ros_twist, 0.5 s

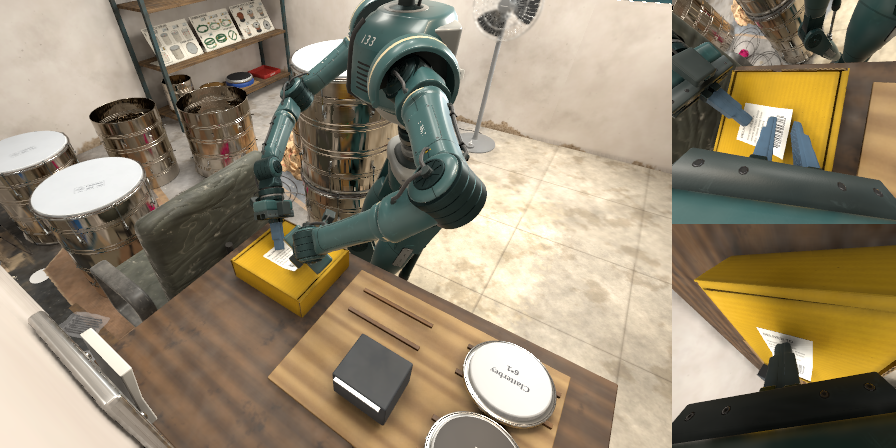R 372 238 80, -8 69 -72, -53 -64 -55, 0. L 297 298 105, 10 -63 -77, -66 54 -52, 22. Base. Camera 241 933 763, -3 -75 -66, -100 6 -3

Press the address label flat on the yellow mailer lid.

right_twist: {linear: {x: -0.030, y: 0.024, z: 0.029}, angular: {x: 0.00, y: 0.00, z: 0.00}}
right_gripper: {position: 0.000}
left_twist: {linear: {x: -0.095, y: 0.081, z: 0.151}, angular: {x: 0.00, y: 0.00, z: 0.00}}
left_gripper: {position: 0.022}
cmd_vel: {linear: {x: 0.000, y: 0.000}, angular: {z: 0.000}}
